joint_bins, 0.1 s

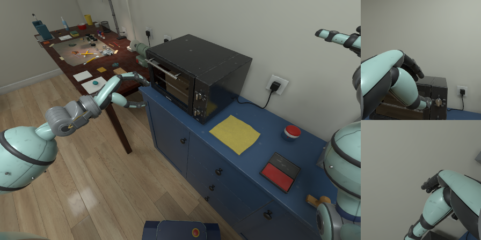R joints 21 25 9 146 -2 -82 115, 516 -346 488, 95 30 5, 30 -95 -7, 96, tips 15 -12 123, 21 106 124, 4 106 125, -13 107 122. L joints 12 51 -20 128 61 -18 32, 505 128 315, 33 -82 -48, -76 8 -65, 46, tips 15 -17 124, 21 -77 126, 4 -78 125, -12 -80 122. Torso joints 471. Camera 128 3 615, 67 2 -74, 3 -100 0

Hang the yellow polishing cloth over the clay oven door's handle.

128 128 128 128 128 128 128 255 128 128 128 128 128 128 128 128 128 128 128 128 143 124 109 122 126 125 109 123 128 132 128 128 126 128 128 126 128 128 128 128 128
